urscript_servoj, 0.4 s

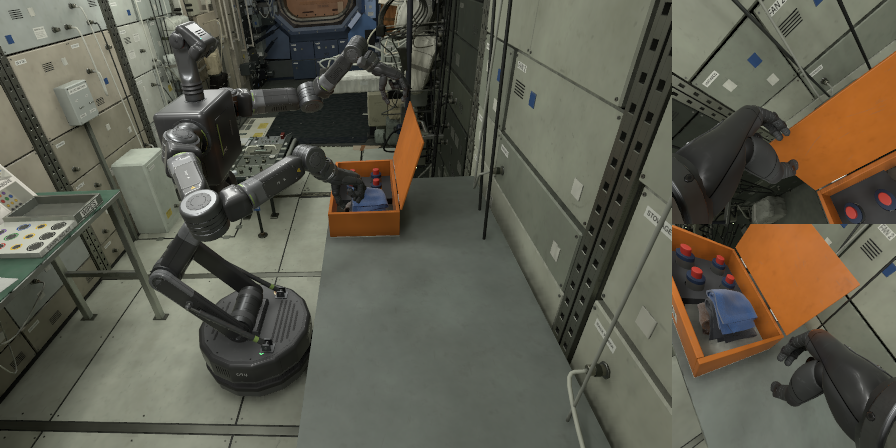R joints 70 62 -64 110 74 -57 10, 501 -227 193, 10 5 -99, 80 58 11, 34, tips 15 23 124, 24 71 125, 6 71 125, -10 40 66, -22 39 59. L joints 84 23 -40 73 39 -90 26, 659 192 373, 17 0 -98, -98 3 -17, 40, tips 15 -19 124, 24 -74 125, 6 -74 125, -10 -40 66, -21 -39 60. Torso joints 319. Base. Camera 578 -1266 797, -10 83 -55, 99 7 -7
servoj([1.2165, 1.0822, -1.1154, 1.9126, 1.3001, -0.9970, 0.1769]) # right
rq_move(165) # right
set_thumb([0.015, 0.023, 0.124]) # right
set_index([0.024, 0.071, 0.125]) # right
set_middle([0.006, 0.071, 0.125]) # right
set_ring([-0.010, 0.040, 0.066]) # right
set_little([-0.022, 0.039, 0.059]) # right
servoj([1.4611, 0.3985, -0.7061, 1.2724, 0.6794, -1.5660, 0.4497]) # left
rq_move(149) # left
set_thumb([0.015, -0.019, 0.124]) # left
set_index([0.024, -0.074, 0.125]) # left
set_middle([0.006, -0.074, 0.125]) # left
set_ring([-0.010, -0.040, 0.066]) # left
set_little([-0.021, -0.039, 0.060]) # left
set_torso([0.319])
set_base([0.000, 0.000, 0.0000])

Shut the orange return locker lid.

servoj([1.1403, 1.2395, -1.0807, 1.9571, 1.2587, -0.8885, 0.2729]) # right
rq_move(164) # right
set_ring([-0.010, 0.041, 0.066]) # right
set_little([-0.021, 0.039, 0.059]) # right
servoj([1.5494, 0.2562, -0.7363, 0.9243, 0.6114, -1.3765, 0.3744]) # left
rq_move(150) # left
set_thumb([0.015, -0.018, 0.124]) # left
set_index([0.023, -0.074, 0.125]) # left
